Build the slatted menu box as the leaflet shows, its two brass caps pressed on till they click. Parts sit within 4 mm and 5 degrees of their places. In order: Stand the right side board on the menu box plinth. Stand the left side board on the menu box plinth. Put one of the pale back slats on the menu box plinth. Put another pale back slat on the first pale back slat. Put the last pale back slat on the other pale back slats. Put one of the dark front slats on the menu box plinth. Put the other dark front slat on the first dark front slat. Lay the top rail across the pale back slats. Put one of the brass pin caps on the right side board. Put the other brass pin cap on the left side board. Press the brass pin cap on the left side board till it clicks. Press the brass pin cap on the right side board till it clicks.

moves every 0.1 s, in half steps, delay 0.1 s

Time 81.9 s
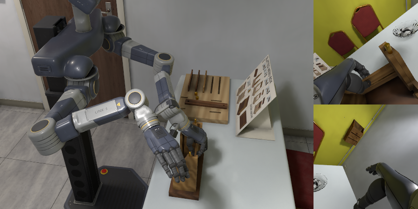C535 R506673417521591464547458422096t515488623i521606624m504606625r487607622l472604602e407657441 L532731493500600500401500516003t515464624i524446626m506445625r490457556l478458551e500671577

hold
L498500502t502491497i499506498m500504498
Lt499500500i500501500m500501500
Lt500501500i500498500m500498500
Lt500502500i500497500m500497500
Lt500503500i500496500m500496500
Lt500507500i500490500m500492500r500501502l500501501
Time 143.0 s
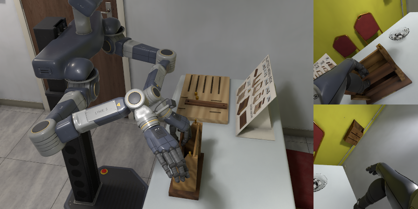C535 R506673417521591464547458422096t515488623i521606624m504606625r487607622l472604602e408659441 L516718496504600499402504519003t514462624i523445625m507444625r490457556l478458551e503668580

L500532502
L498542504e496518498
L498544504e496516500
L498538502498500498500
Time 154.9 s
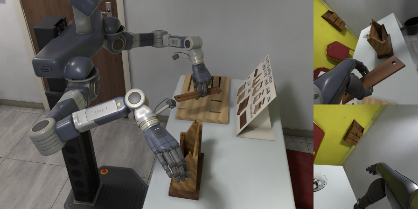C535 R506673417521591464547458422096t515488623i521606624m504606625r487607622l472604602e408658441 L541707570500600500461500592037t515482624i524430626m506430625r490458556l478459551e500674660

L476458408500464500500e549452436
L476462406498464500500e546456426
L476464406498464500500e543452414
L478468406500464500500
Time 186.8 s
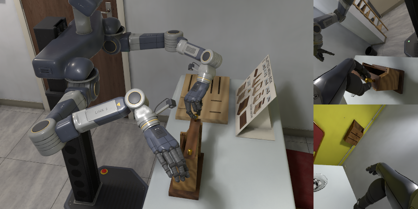C535 R506673417521591464547458422096t515488623i521606624m504606625r487607622l472604602e408658441 L533700518515597480579501561009t514469624i524445626m506443625r489457556l478458551e514657610

L499502506
L497506508500500502500
L497506508
L496506504500500500500
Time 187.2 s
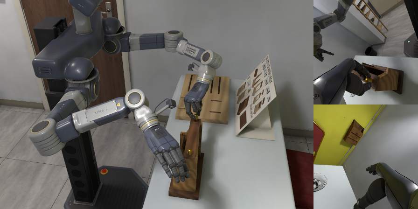C535 R506673417521591464547458422096t515488623i521606624m504606625r487607622l472604602e408658441 L532701519514597480579501561009t514469624i524445626m506443625r489457556l478458551e514658611

L498506502
L498506502
hold
hold
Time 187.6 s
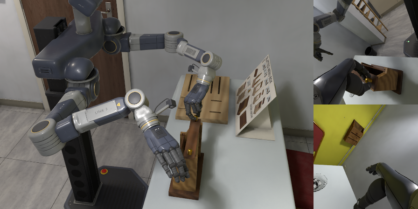C535 R506673417521591464547458422096t515488623i521606624m504606625r487607622l472604602e408658441 L532702519514597480579501561009t514469624i524445626m506443625r489457556l478458551e514659611

hold
hold
hold
L496498504
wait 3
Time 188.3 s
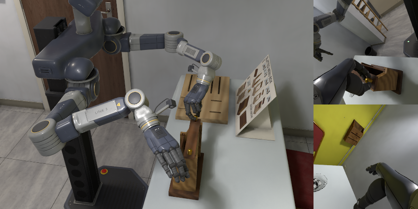C535 R506673417521591464547458422096t515488623i521606624m504606625r487607622l472604602e408658441 L532702520514597480579501561009t514469624i524445626m506443625r489457556l478458551e514659611

hold
L498500502500500502500
L498504502502500504500
L498506502503500506500
L500504502
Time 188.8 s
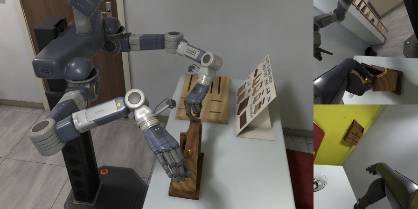C535 R506673417521591464547458422096t515488623i521606624m504606625r487607622l472604602e408658441 L532703519512597481579503561009t514469624i524445626m506443625r489457556l478458551e514659610

L498502502500500502500
hold
hold
L498498502
Lt502490498i499506498m500504499
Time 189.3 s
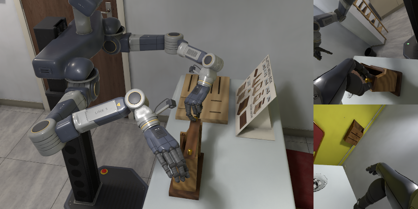C535 R506673417521591464547458422096t515488623i521606624m504606625r487607622l472604602e408658441 L532704519511598481579503561009t514469624i524445626m506443625r489457556l478458551e514660609

Lt501497499i500502499m500501499
Lt500501500i500499500m500499500
Lt500502500i499498500m500498500
Lt500503500i500497500m500497500
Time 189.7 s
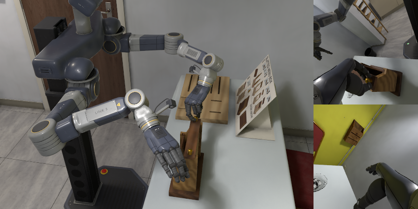C535 R506673417521591464547458422096t515488623i521606624m504606625r487607622l472604602e408658441 L532704519511598481579503561012t514471625i525444626m506442625r489457556l478458551e514660609

Lt500504500i500496500m500496500
Lt501510500i500484500m500488500r500502503l500501502
Lt501512500i499481500m500484500r501504505l501502505
Lt501507500i499486499r500501505l500501504
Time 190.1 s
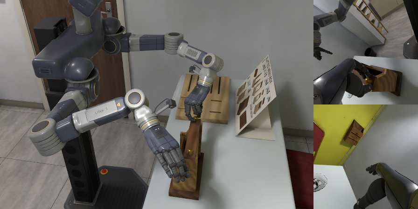C535 R506673417521591464547458422096t515488623i521606624m504606625r487607622l472604602e408658441 L532704519511598481579503561029t515478625i524434626m506433625r490458557l478459552e514660609

Lr500500503
Lr500500502l500500502
Lr500500502
Lr500500502
Lr500500502l501500502
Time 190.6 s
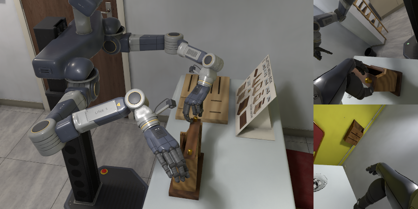C535 R506673417521591464547458422096t515488623i521606624m504606625r487607622l472604602e408658441 L532704519511598481579503561044t515483625i523424625m506423625r490459564l479460558e514660609

Lr500500502
Lr500500502
Ll500501501
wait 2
L496492504
L496486504
L495476506
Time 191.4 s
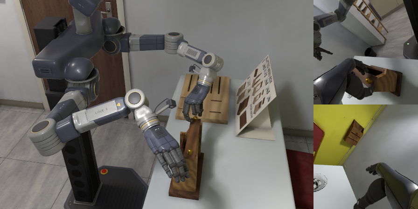C535 R506673417521591464547458422096t515488623i521606624m504606625r487607622l472604602e408658441 L532702520511598481579503561044t515483625i523424625m506423625r490459565l478461559e514659609

L495470508e500482502
L495472508e500482502
L495482506e500492500
L496490504e500496498
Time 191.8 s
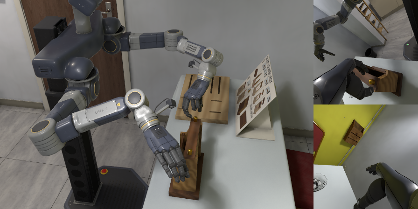C535 R506673417521591464547458422096t515488623i521606624m504606625r487607622l472604602e408658441 L531697521511598481579503561044t515483625i523424625m506423625r490459565l478461559e514656611

hold
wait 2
Li500499500
Lt515493500i501489500m500496501r500500502
Lt540474493i502467496m500480503r500502515l501501504
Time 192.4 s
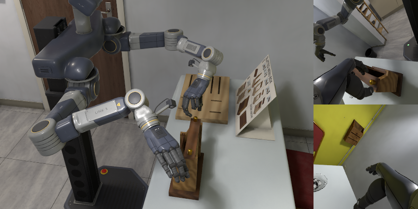C535 R506673417521591464547458422096t515488623i521606624m504606625r487607622l472604602e408658441 L531697521511598481579503561044t516483625i523423625m506423625r490459565l478461559e514656611

Lt551452478i503446482m500455498r497477547l497492529
Lt536438461i502452476m499440485r492426548l488457544
Lt501437455i501471481m498453480r493396512l477425524
Lt486458468i500489490m498475484l484429498
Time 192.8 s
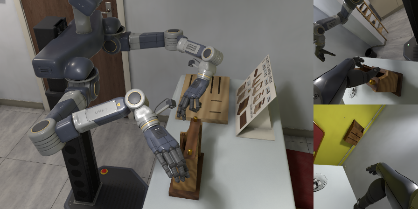C535 R506673417521591464547458422096t515488623i521606624m504606625r487607622l472604602e408658441 L531697521511598481579503561044t572427596i526367607m506367619r485413622l469439601e514656611

Lt487481486i500493493m499490491l494461485
Lt493494497m500492492r500493492l501487490
Lt497498499m500494494r500499498l501494494
L498496502498498502500t498499501l501495495
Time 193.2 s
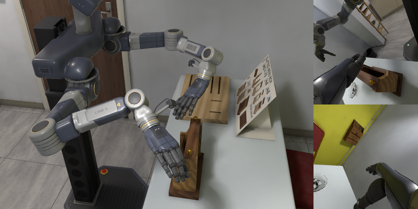C535 R506673417521591464547458422096t515488623i521606624m504606625r487607622l472604602e408658441 L531697521511598481579503561028t557397574i527357598m504349604r483357600l460381589e514656611

L498494500496494502500r500501500
L498496500494488505500r500496495
L496500498493482509500
L494504497491476511500
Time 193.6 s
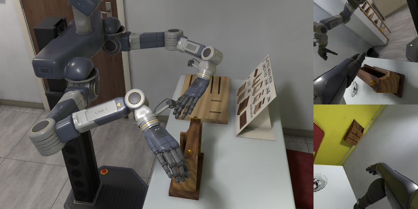C535 R506673417521591464547458422096t515488623i521606624m504606625r487607622l472604602e408658441 L531696520509597479574507566029t556396575i527357597m504347602r483359603l460377585e514658614

L494508495489470513500
L495512494489470513500e499522534
L495512494489470513500e499516532
L495512492489470513500r500501500
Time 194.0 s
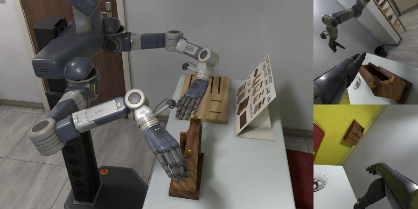C535 R506673417521591464547458422096t515488623i521606624m504606625r487607622l472604602e408658441 L530698518505596473557519580029t556396575i527357597m504347602r483358601l460377585e514662621

L497514492487470513500r499497496
L497516492487470513500
L497516492489468511500
L497518490489468511500
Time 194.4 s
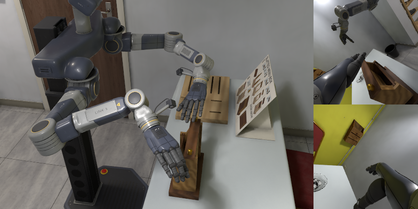C535 R506673417521591464547458422096t515488623i521606624m504606625r487607622l472604602e408658441 L530702516502594466535531589029t556396575i527357597m504347602r483358602l460377585e513667628

L497520490487470513500r500497496e496516518
L497522490487470513500
L499524490489470511500r500501500
L499528490491476511500r500497496
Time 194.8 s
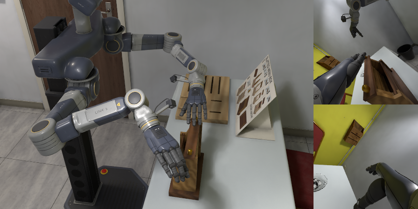C535 R506673417521591464547458422096t515488623i521606624m504606625r487607622l472604602e408658441 L530706512502591459509541591029t556396575i527357597m504347602r483358601l460377585e512670632

L499530492491480509500
L498528496494486505500
L498522500498494502500
L498510500
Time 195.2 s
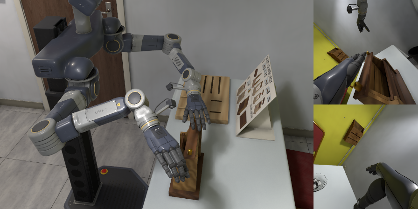C535 R506673417521591464547458422096t515488623i521606624m504606625r487607622l472604602e408658441 L530713511502589455495545589029t556396575i527357597m504347602r483358602l460377585e511673632

hold
hold
hold
L498512502500498498500
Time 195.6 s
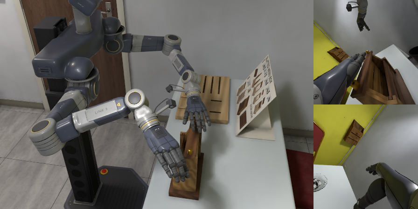C535 R506673417521591464547458422096t515488623i521606624m504606625r487607622l472604602e408658441 L530714510502589455495545589029t556396575i527357597m504347602r483358601l460377585e511673632

L498526502
L498530502e497518494
L500528502
L498538502
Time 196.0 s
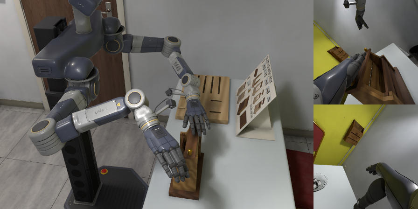C535 R506673417521591464547458422096t515488623i521606624m504606625r487607622l472604602e408658441 L530720510503589455494546589029t556396575i527357597m504347602r483358601l460377585e511677632

L496544502
L496532504
L497526506
L498502502
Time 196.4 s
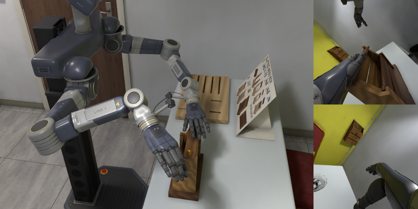C535 R506673417522591464546458422096t515488623i521606624m504606625r487607622l472604602e408658441 L530723510504589455495545589029t556396575i527357597m504347602r483358601l460377585e510679631

L498476502e504482504
L498454504e505474508
L496444504e505470508
L494464503
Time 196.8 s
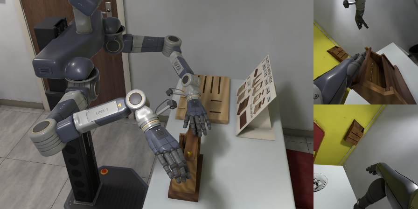C535 R507673417521591464547458422096t515488623i521606624m504606625r487607622l472604602e408658441 L530715510503589455494545589029t556396575i527357597m504347602r483358601l460377585e512672632

L496486502
hold
hold
hold
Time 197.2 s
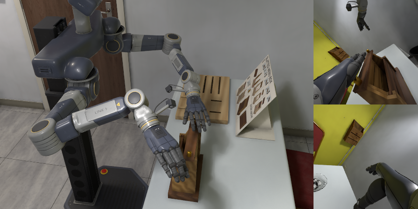C535 R506673417521591464547458422096t515488623i521606624m504606625r487607622l472604602e408658441 L530714510503589455494545589029t556396575i527357597m504347602r483358601l460377585e512672632

L496498502
L496494498
L495490490
L492486473500504500500
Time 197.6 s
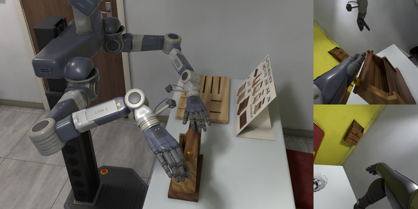C535 R506673417521591464547458422096t515488623i521606624m504606625r487607622l472604602e408658441 L530713509503589455494546589029t556396575i527357597m504347602r483358601l460377585e512671631

L486486451500508500500
L480486429500512500500e506506429
L476486414500514500500e502506411
L476486404498514500500e495508402
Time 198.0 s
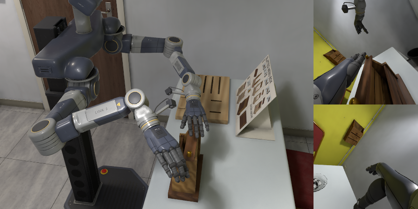C535 R506673417521591464547458422096t515488623i521606624m504606625r487607622l472604602e408658441 L526710494499589455502545589029t556396575i527357597m504347602r483358601l460377585e513672616

L473490402498514500500
L474492404498514498500
L476496404500514498500
L476504412500512500500
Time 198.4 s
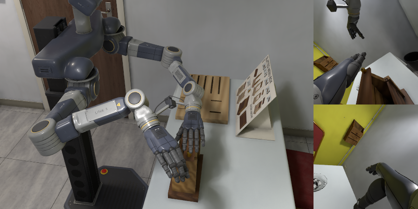C535 R506673417521591464547458422096t515488623i521606624m504606625r487607622l472604602e408658441 L521709472494589455512545588029t556396575i527357597m504347602r483358601l460377585e508674592

L479512426498510500500e453504400
L486520449498508500500e457500423
L492518475e470504454
L497514494
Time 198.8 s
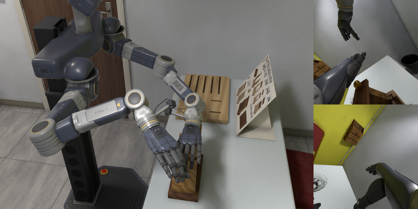C535 R506673417521591464547458422096t515488623i521606624m504606625r487607622l472604602e408658441 L517713460490589455517546587029t556396575i527357597m504347602r483358601l460377585e499675576

hold
hold
hold
L496498502
